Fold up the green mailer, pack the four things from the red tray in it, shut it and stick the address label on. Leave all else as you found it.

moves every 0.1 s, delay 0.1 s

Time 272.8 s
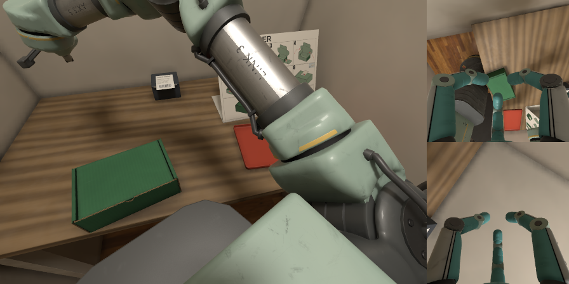C549 R392551392445536576479407529032t500476646i521512647m479512646e492513332 L367529306500600500444500583035t500526633i522488633m478487633e399500251 E464549

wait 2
B500499500
B497493497
R502498499 B491480491
B484466484
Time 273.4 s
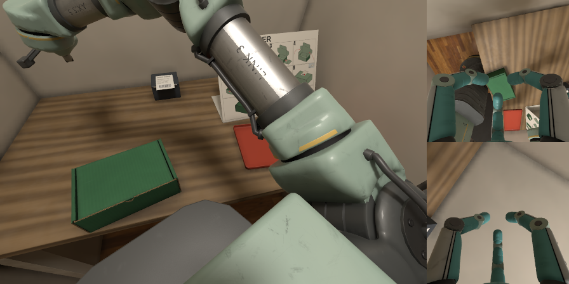C549 R392551392445536576479407529032t500476646i521512647m479512646e493513332 L367529306500600500444500583035t500526633i522488633m478487633e400500251 E464549

B479454479
L513496500500500501500 B476447476
B474444474
B475447475
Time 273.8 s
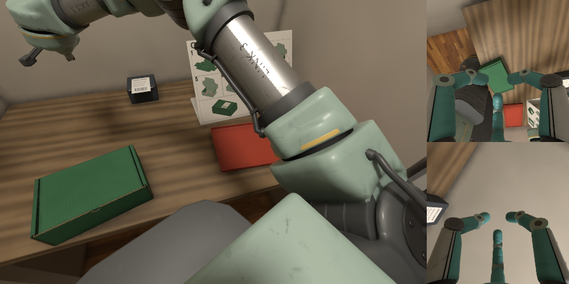C549 R394551392445535576479406529032t500476646i521512647m479512646e494513332 L368528307500600500444500583035t500526633i522488633m478487633e400500251 E464549

B479454478
B484464483
R496500498 B489476489
hold
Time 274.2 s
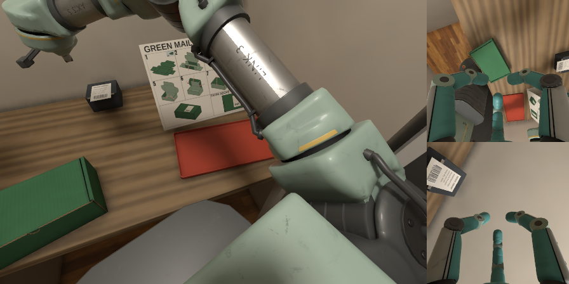C549 R392551391445535576479406529032t500476646i521512647m479512646e490513331 L366528306500600500444500583035t500526633i522488633m478487633e397500250 E464549

L497501497
hold
hold
hold
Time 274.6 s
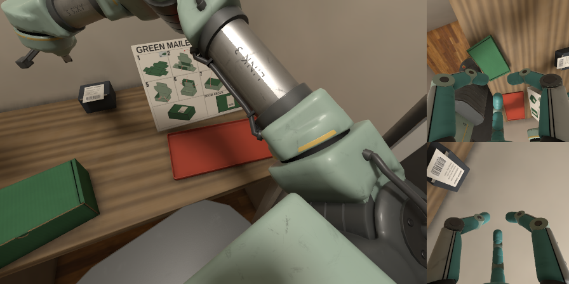C549 R392551391445536576479407529032t500476646i521512647m479512646e492514332 L366529306501600500444500583035t500526633i522488633m478487633e399501251 E464549

hold
hold
hold
hold
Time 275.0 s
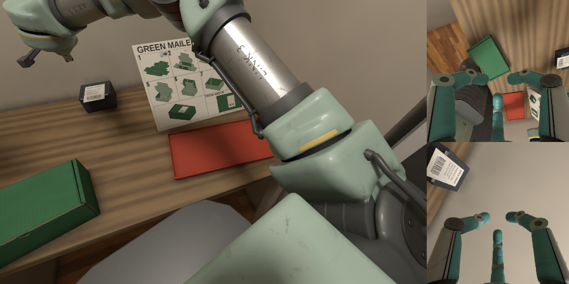C549 R392551392445535576479406529032t500476646i521512647m479512646e492513332 L367529307500600500444500583035t500526633i522488633m478487633e398500251 E464549

hold
hold
hold
hold
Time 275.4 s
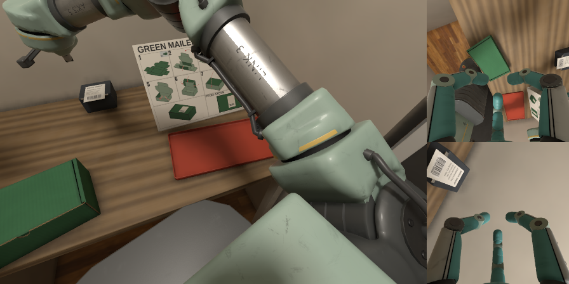C549 R392551392445536576479407529032t500476646i521512647m479512646e493513332 L367529307500600500444500583035t500526633i522488633m478487633e399500251 E464549

R502500499 L503501498
R502504499e497510501 L502505498e501509506
R502510499e497516501 L502511498e502514506
R502517499e497523501 L503517499e502522507
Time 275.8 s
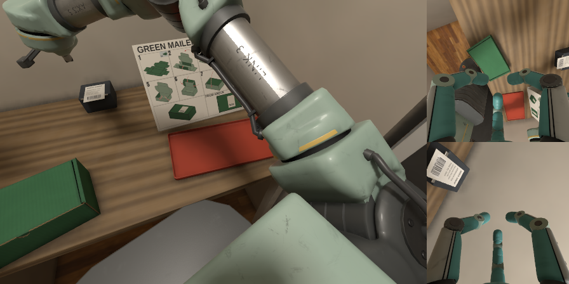C549 R392551391445535576479406529032t500476646i521512647m479512646e492513332 L367529306500600500444500583035t500526633i522488633m478487633e398501251 E464549

R502522500e497527501 L503523499e501526505
R502527500e497531501 L503528499e497529501
R502529500e497532501 L503531498e496530499
R501529499e497533501 L503530498e496530500
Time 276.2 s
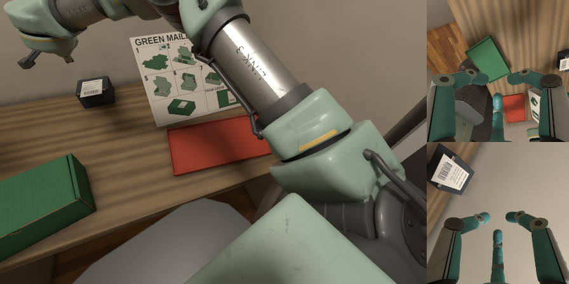C549 R392552392445536576479407529032t500476646i521512647m479512646e492514332 L367530307500600500444500583035t500526633i522488633m478487633e398501251 E464549

R501526499e497531501 L503528498e498530502
R502524499e497530501 L502525498e501529505
R502523499e498530500 L503525498e502528505
R502525499e498531501 L503526498e502529505
